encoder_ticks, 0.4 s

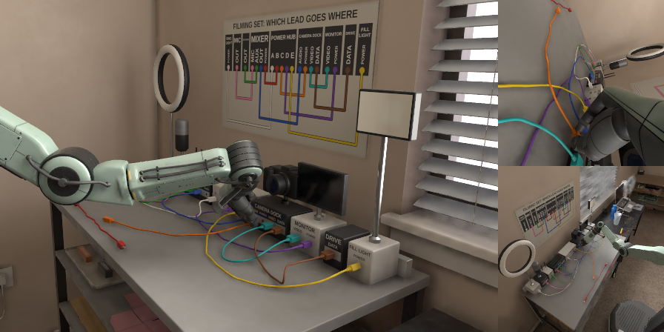R joints 19 49 52 52 -90 -120, 814 -66 844, 54 14 -83, -11 99 10, 0, tips 19 43 149, 22 70 150, 8 54 76, -14 52 68. Torso joints 524. Base. Camera 332 -1006 1217, 44 87 -22, 89 -45 3
2263,2610,2638,2641,1023,686,0,19,43,149,22,70,150,8,54,76,-14,52,68,524,0,0,2048

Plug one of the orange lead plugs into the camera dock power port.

2256,2614,2640,2616,1023,675,0,20,48,147,23,65,149,8,54,76,-14,52,68,524,0,0,2048
